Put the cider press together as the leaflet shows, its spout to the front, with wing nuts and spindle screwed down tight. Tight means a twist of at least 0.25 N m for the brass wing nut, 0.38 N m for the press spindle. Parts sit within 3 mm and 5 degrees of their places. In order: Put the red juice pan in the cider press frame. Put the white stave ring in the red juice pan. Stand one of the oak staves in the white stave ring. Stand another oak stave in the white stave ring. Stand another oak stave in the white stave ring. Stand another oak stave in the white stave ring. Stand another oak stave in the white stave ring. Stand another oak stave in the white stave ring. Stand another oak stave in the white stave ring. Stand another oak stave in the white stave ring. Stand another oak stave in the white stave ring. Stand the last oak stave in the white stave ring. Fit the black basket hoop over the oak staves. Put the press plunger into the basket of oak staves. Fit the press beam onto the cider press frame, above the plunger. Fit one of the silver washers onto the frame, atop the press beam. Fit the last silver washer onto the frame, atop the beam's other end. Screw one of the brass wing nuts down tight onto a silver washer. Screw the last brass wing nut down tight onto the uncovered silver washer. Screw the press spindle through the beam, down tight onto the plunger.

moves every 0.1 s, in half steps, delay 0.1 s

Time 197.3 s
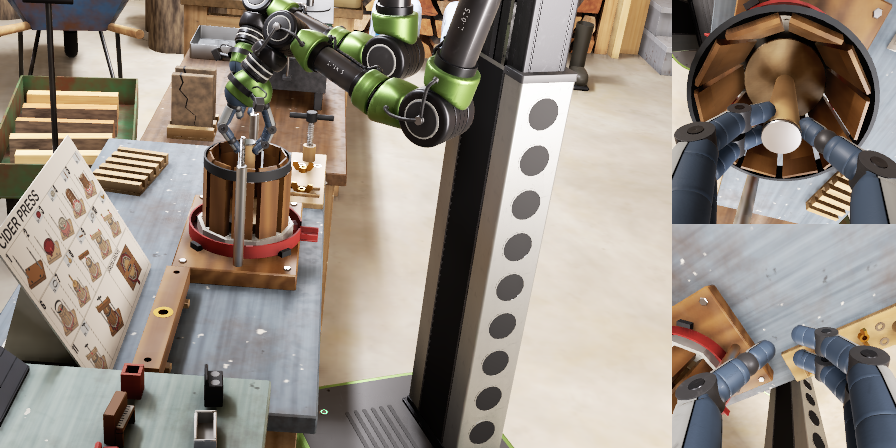C526 R466676737500600500537500593014t500484645i512515647m488515647e544630706 L474670669501600503403502474020t500519644i512485645m488479646e558628621

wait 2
L504498498
L504492498
L504490495
L505490494
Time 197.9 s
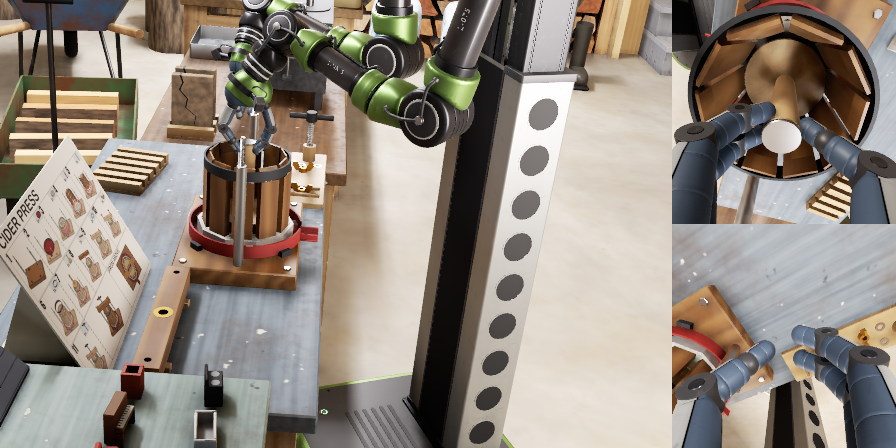C526 R465676737500600500537500593014t500484645i512515647m488515647e544630706 L474669669502600503403502474020t500520644i512485645m488479646e558629621

L505494494
L504498495
L503502497
L501504498
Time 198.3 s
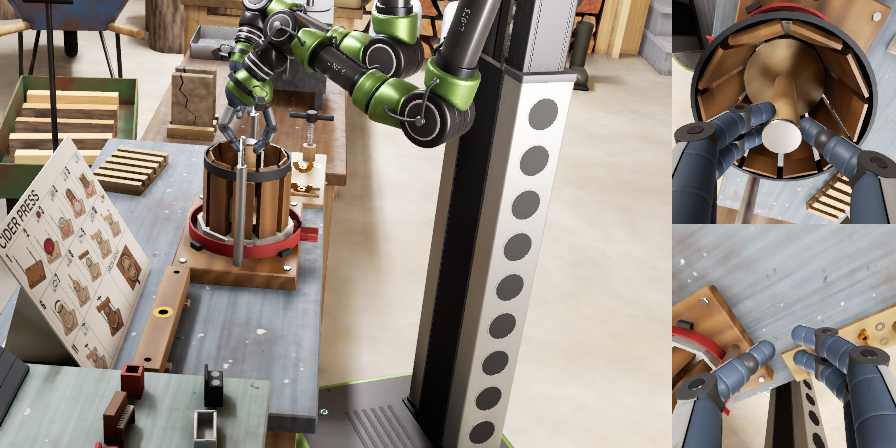C526 R466676737500600500537500593014t500484645i512515647m488515647e544630706 L474669668502600503403502474020t500520644i512485645m488479646e559629620

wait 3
Lt500489496i500508497m500512496
L503498500t500499500i500501500m500501500
L503494500t500502500i500499500m500499500
L503490500t500502500i500498500m500498500
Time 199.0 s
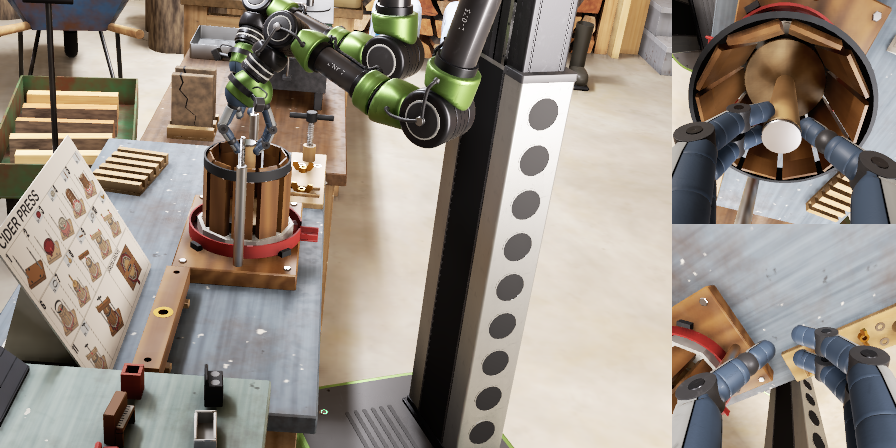C526 R465676737500600500537500593014t500484645i512515647m488515647e544630706 L474669668502600503403502474023t500521644i512484646m488478646e559629620

L503478500t500503500i500496500m500497500
L503466500t500508500i500488500m500492500
L503458500t500509501i500485500m500492500
L504456498i500490501m500495500
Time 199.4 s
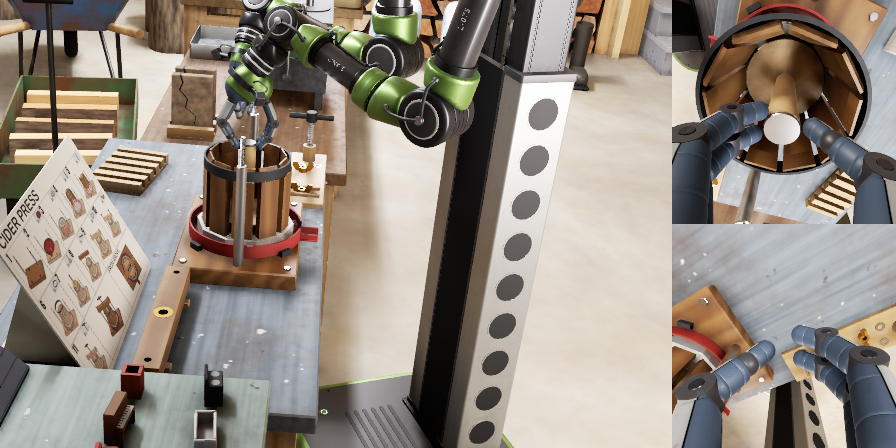C526 R465676737500600500537500593014t500484645i512515647m488515647e544630706 L474665668502600503403502474039t500528645i512473646m488471647e558628621

L504462498
L503470500
L501482498
hold
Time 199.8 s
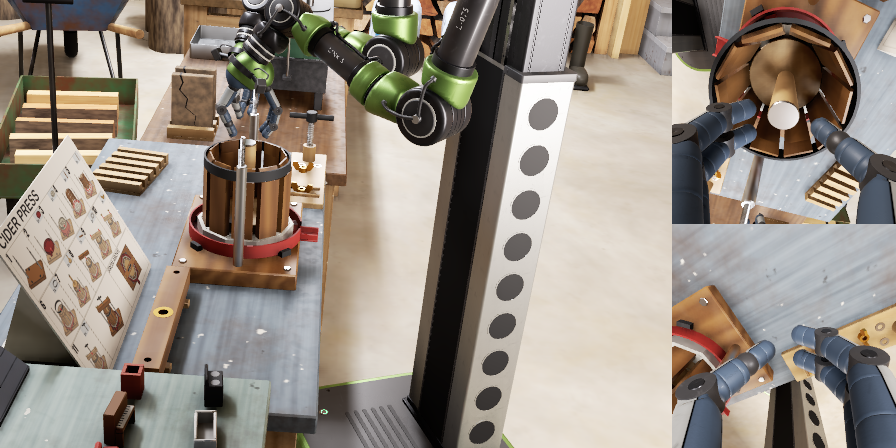C526 R465676737500600500537500593014t500484645i512515647m488515647e544630706 L474660668502600503403502474045t500531645i512469647m488469647e557628621

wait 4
L504498498
hold
hold
hold
L496498492500490500500t500504500i500496500m500496500
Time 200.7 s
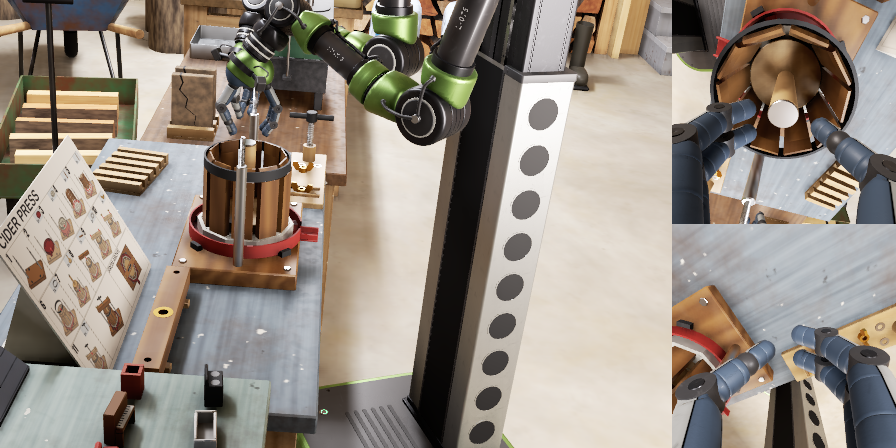C526 R465676737500600500537500593014t500484645i512515647m488515647e544630706 L474659668502600503403502474045t500532645i512469647m488469647e557628622

L489498483500478500500t500506500i500495500m500495500
L473498467501458498500t500505500m500495500
L459500452503438497500
L448504441504422495500
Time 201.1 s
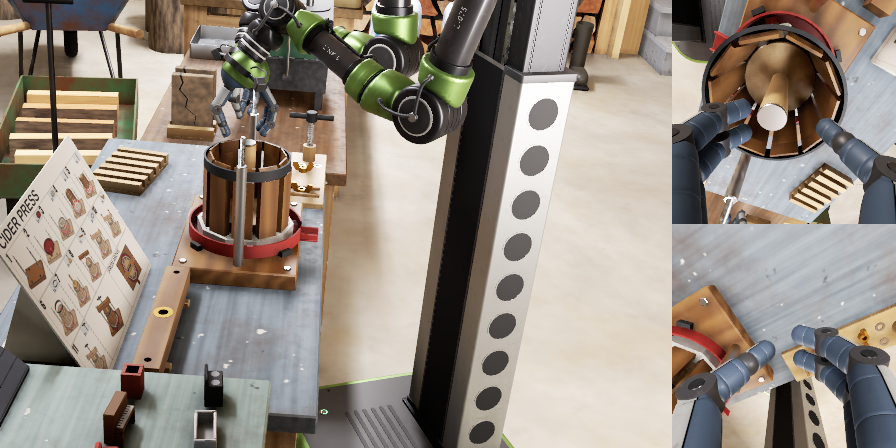C526 R466676737500600500537500593014t500484645i512515647m488515647e544630706 L471660664502600504411504456055t500537645i512464647m488465647e554627623

L441512434504410498500
L439522430504402498500
L437530429504398498500
L439536430504398498500
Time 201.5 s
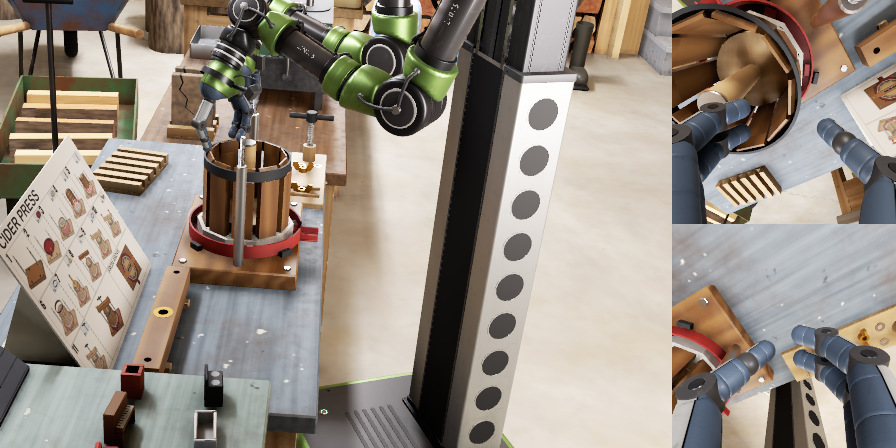C526 R465676737500600500537500593014t500484645i512515647m488515647e544630706 L460663653501600508446507416056t500537645i512464647m488464647e544625624

L441542434503402500500
L447550439502406501500
L451558443503408503500
L456566444503406503500
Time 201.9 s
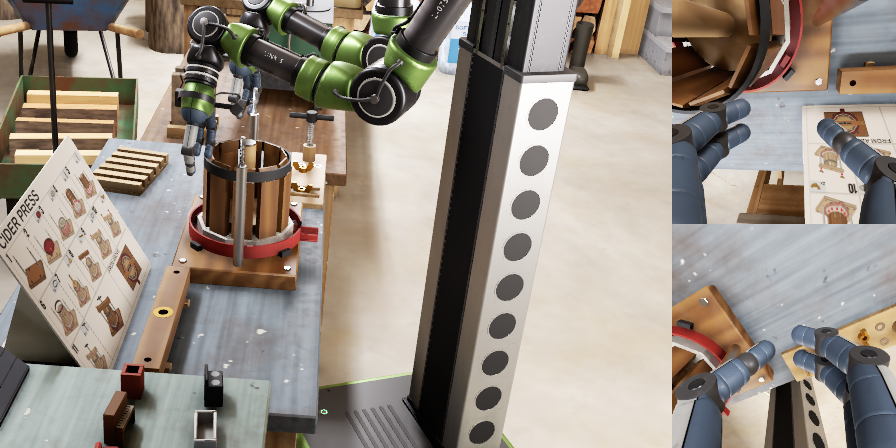C526 R465676737500600500537500593014t500484645i512515647m488515647e544630706 L451671643496599510498509400056t500537645i512464647m488464647e534620624

L456572444505400504500
L458572444503394505500
L463570445503390505500
L471560444502386504500
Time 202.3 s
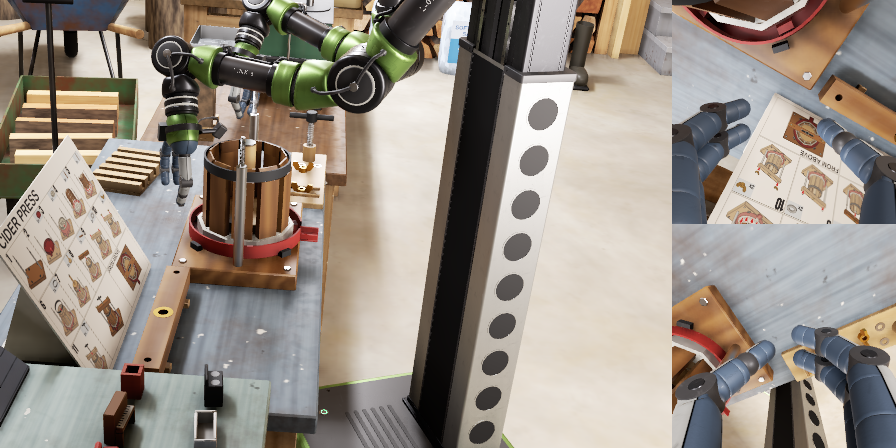C526 R465676737500600500537500593014t500484645i512515647m488515647e544630706 L443683634489599508553512416056t500537645i512464647m488464647e523615623

L480550444500380503500
L488536443499376502500
L498526443500374500500
L505518444500372500500
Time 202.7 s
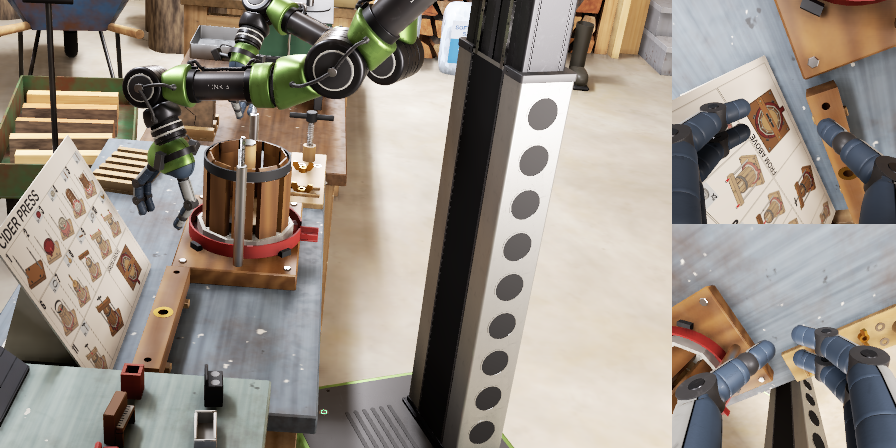C526 R465676737500600500537500593014t500484645i512515647m488515647e544630706 L440690626485599500591513461056t500537645i512464647m488464647e515610620

L508512444500370500500
L511510444500370500500
L511506444500370500500
L514506443499372502500
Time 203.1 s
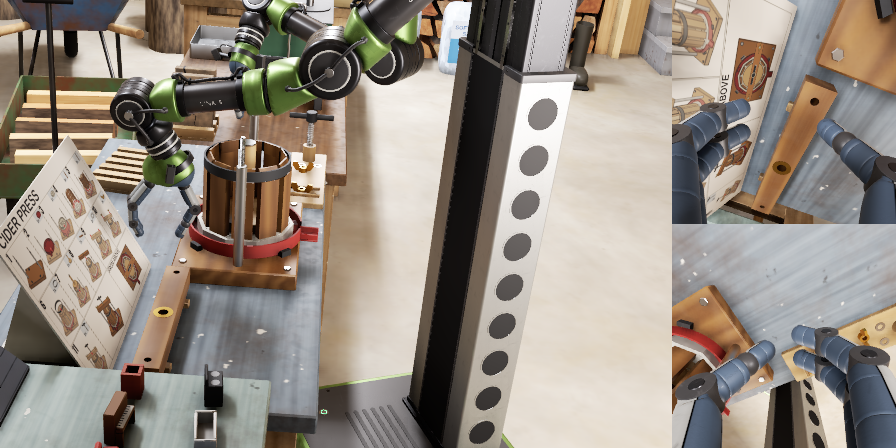C526 R465676737500600500537500593014t500484645i512515647m488515647e544630706 L441693616490599489590514541056t500537645i512464647m488464647e513609612

L514506443497372500500
L514506443497372500500
L514508443497370500500
L512508445497370500500
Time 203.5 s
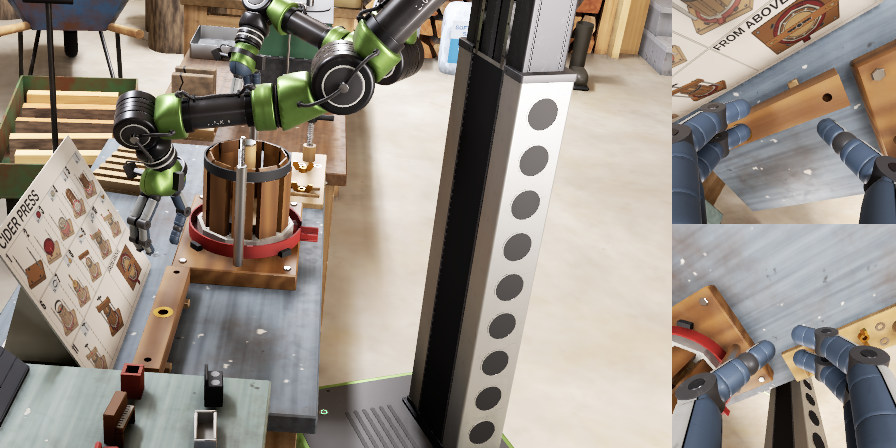C526 R466676737500600500537500593014t500484645i512515647m488515647e544630706 L443694606501598483540516590056t500537645i512464647m488464647e518613606

L512508445497370500500
L512506445497372500500
L512506445498372499500
L514508443498372499500
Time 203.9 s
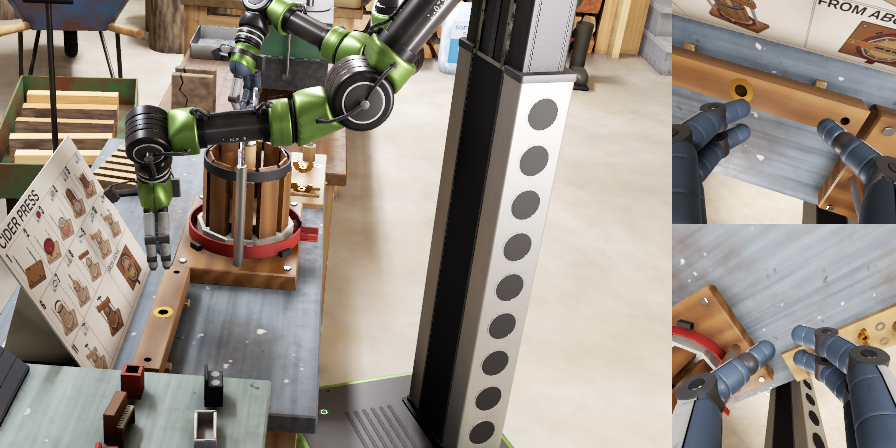C526 R466676737500600500537500593014t500484645i512515647m488515647e544630706 L444696597513598486469518593056t500537645i512464647m488464647e526617602

L512510445498370499500
L511514444497372497500
L512520445498374499500
L511534449498386499500
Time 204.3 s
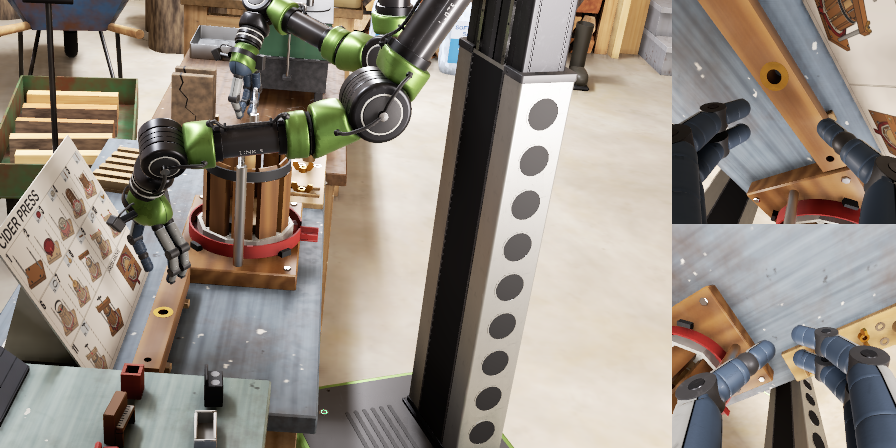C526 R466676737500600500537500593014t500484645i512515647m488515647e544630706 L446698588522598498415520548056t500537645i512464647m488464647e532620600

L511546457498402499500
L506550471500432500500
L504546483500458500500
L502530491
